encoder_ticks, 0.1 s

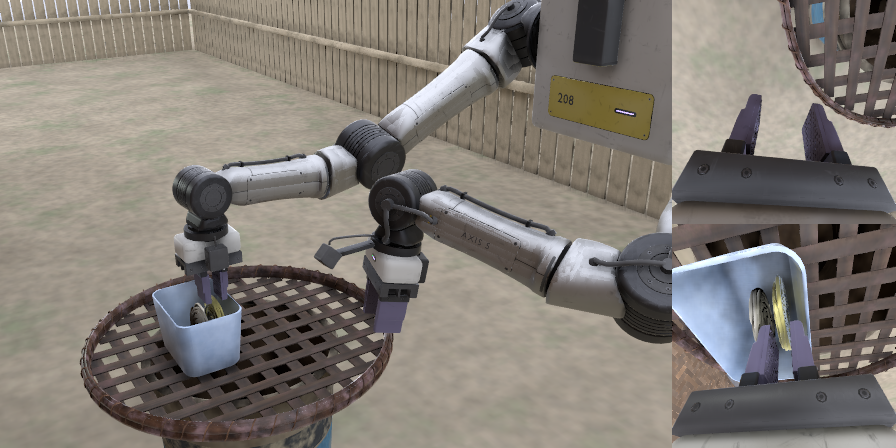R joints 55 5 -16 42 16 -95 95, 690 -221 521, 1 0 -100, -100 -4 -1, 16. L joints 53 20 -65 96 49 -96 47, 528 46 559, 16 -5 -99, -28 -96 0, 45. Torso joints 23. Camera 992 780 1052, -44 -82 -38, -88 48 -3
2676,2101,1861,2528,2234,964,3132,16,2654,2271,1314,3139,2602,954,2581,45,23

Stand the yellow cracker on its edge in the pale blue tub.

2674,2119,1848,2611,2258,890,3158,40,2653,2270,1313,3138,2600,956,2581,45,24
